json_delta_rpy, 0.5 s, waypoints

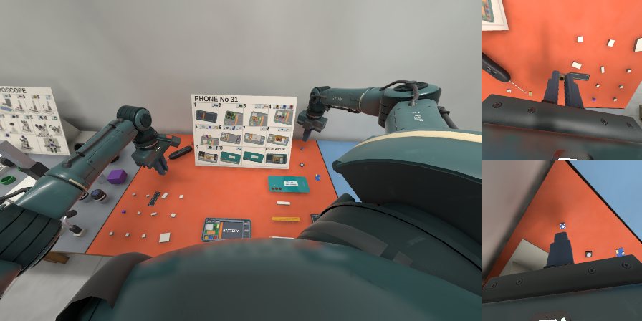R 417 -634 70, -1 -1 -100, -97 -24 1, 0. L 555 -25 115, 0 0 -100, -66 75 0, 11. Base. Head -34 47. Camera 95 -45 558, 56 -39 -73, -56 -83 0

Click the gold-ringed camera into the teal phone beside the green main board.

{"right": {"position": {"x": 0.2, "y": 0.0, "z": -0.3}}, "left": {"position": {"x": -10.4, "y": -12.8, "z": 0.7}, "rotation": {"roll": 0.0, "pitch": 0.1, "yaw": 21.4}, "grip": 0.08}, "base": {"forward": 0.0, "left": 0.2, "turn_left": 0.0}, "head": {"pan": 0.1, "tilt": 0.0}}
